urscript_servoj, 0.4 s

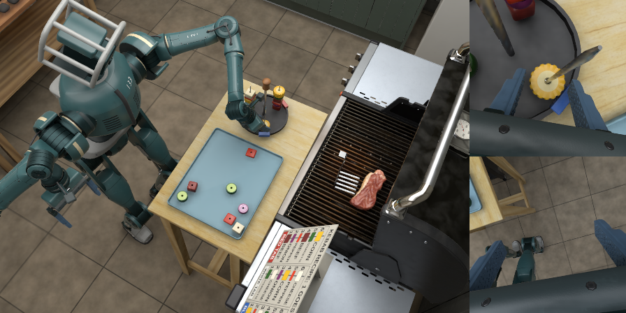R joints 156 82 -105 121 -66 114 -137, 303 -361 285, 29 -1 -96, 0 -100 1, 110. L joints 109 44 -120 104 -111 89 123, 511 320 44, 26 51 -82, 90 -44 0, 54. Torso joints 412. Base. Camera 943 -515 1453, -27 40 -87, 83 56 0
servoj([2.7169, 1.4273, -1.8375, 2.1143, -1.1580, 1.9965, -2.3872]) # right
rq_move(0) # right
servoj([1.8981, 0.7742, -2.0894, 1.8073, -1.9335, 1.5579, 2.1480]) # left
rq_move(131) # left
set_torso([0.412])
set_base([0.000, 0.000, 0.0000])

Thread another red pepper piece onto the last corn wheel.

servoj([2.7162, 1.4277, -1.8381, 2.1135, -1.1589, 1.9958, -2.3885]) # right
servoj([1.9134, 0.6490, -2.0268, 1.7658, -1.8034, 1.6894, 2.3038]) # left
